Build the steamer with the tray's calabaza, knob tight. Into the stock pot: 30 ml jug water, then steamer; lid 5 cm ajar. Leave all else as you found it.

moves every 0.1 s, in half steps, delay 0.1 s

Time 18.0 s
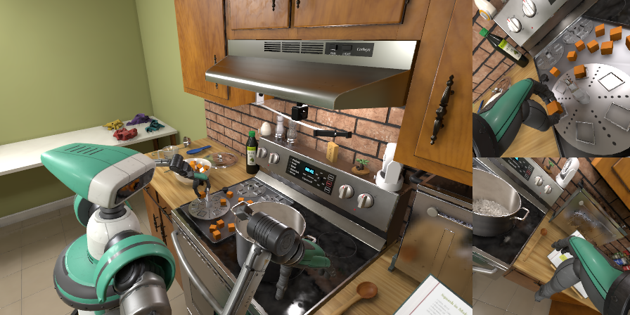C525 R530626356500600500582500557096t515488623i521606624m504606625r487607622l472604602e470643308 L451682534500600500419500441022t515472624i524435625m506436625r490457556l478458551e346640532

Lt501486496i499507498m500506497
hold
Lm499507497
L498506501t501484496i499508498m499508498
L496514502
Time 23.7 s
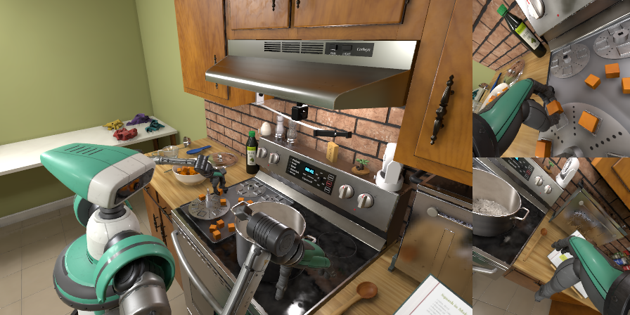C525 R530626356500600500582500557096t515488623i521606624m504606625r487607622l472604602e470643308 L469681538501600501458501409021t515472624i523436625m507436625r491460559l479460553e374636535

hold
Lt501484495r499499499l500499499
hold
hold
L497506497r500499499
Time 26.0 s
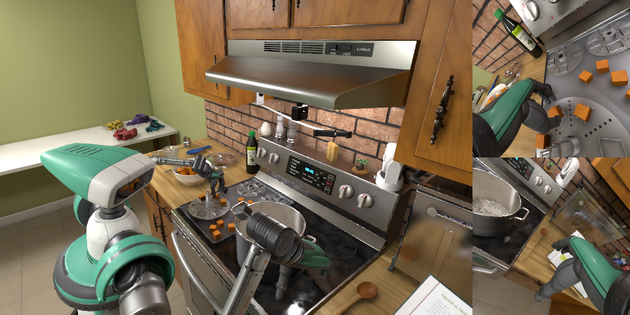C525 R530626356500600500582500557096t515488623i521606624m504606625r487607622l472604602e470643308 L474680535500600500444500417035t515478624i523429625m506428625r490458559l478460554e377637535

L574500484500554500500r500500504l500500502e535496495
L576498483501554497500r500500504e539498493
L582500483499544498500
L590498481499532498500r500500502l501500502
L594502480499518498500
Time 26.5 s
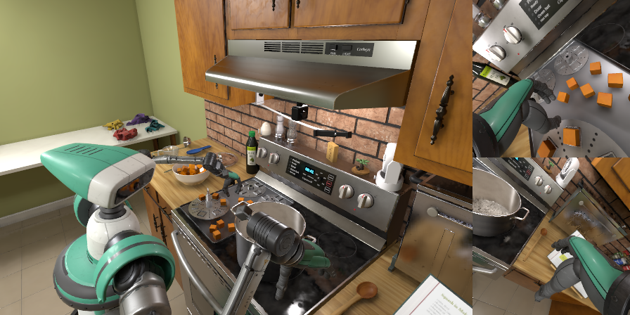C525 R530626356500600500582500557096t515488623i521606624m504606625r487607622l472604602e470643308 L494680531499600500414499448036t515478624i523428625m506428625r490460565l478460557e391636532

L591504479
L561514485l500500501
L530522493
L506520499
Ll500501501
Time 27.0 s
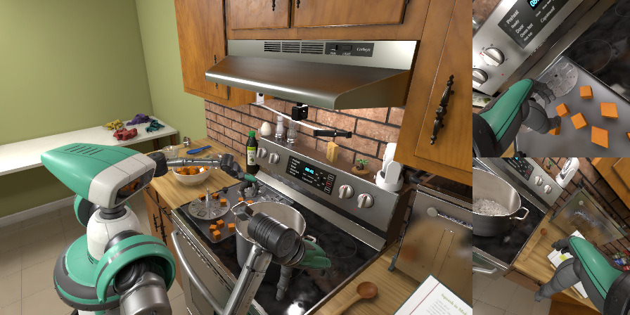C525 R531626356500600500582500557096t515488623i521606624m504606625r487607622l472604602e470643308 L510683527499600499412499453036t515478624i523428625m506428625r490460566l479460559e403638527

hold
hold
hold
L500512500500498500500
L499526498
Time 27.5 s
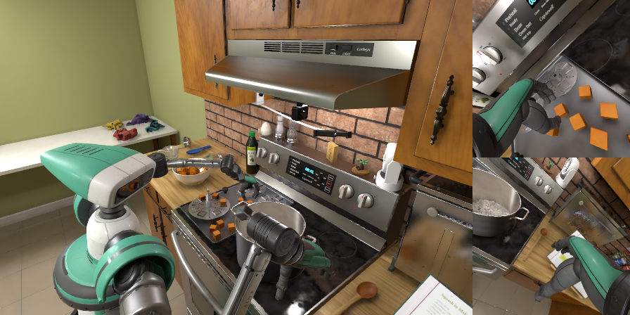C525 R530626356500600500582500557096t515488623i521606624m504606625r487607622l472604602e470643308 L510683527500600500412500453036t515478624i523428625m506428625r490460566l478461560e403639527

L499536498500498500500
L500532500e500506500
L500520500
hold
hold
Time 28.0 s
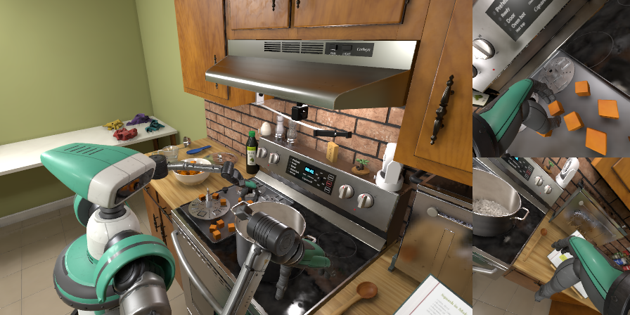C525 R530626356500600500582500557096t515488623i521606624m504606625r487607622l472604602e470643308 L510690527500600500412500452036t515478624i523428625m506428625r490460566l478461560e403640527

hold
L500502500t500496500i500504500m500505500
L500504500
L500504500t499496500i500504500m500505500
Lt499497500i500504500m500504500
Lt500497500i500504500m500503500
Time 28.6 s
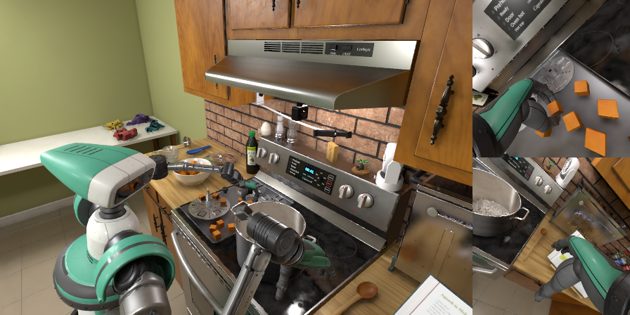C525 R530626356500600500582500557096t515488623i521606624m504606625r487607622l472604602e470643308 L510691527500600500412500452027t515474624i523432625m506433625r490460566l478461560e403641527

L500496500t500497500
L500482500t501495499m500503499
L495462498t502484496i499507498m500508497r500500497l501499498
L477440488502496499500t503474491i498512496m499513494
L454432477502494499500t502478492i499511496m499511495r500500497l501499497
